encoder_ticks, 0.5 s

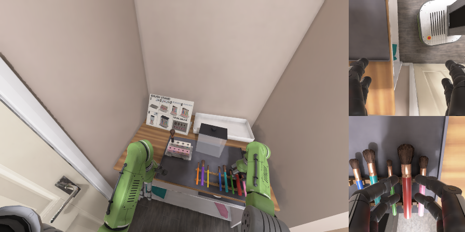R joints 24 -20 88 27 39 -117 115, 466 -366 881, 0 0 -100, -17 -98 0, 27, tips 19 -21 147, 18 22 146, -18 21 147, -18 -21 147. L joints -11 -56 95 79 116 155 114, 365 130 987, 3 -5 -100, -98 20 -4, 126, tips 18 74 147, 18 -74 147, -18 -74 147, -18 74 147. Torso joints 744. Base. Camera 118 4 1602, 78 5 -62, 6 -100 0
2319,1825,3047,2354,2497,718,3361,27,19,-21,147,18,22,146,-18,21,147,-18,-21,147,1921,1413,3127,2945,3370,3816,3348,126,18,74,147,18,-74,147,-18,-74,147,-18,74,147,744,0,0,2048

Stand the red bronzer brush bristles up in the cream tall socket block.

2317,1833,3017,2336,2466,776,3331,27,19,-21,147,18,21,146,-18,21,147,-18,-20,147,1921,1418,3117,2949,3375,3811,3352,126,18,74,147,18,-74,147,-18,-74,147,-18,74,147,747,0,0,2048
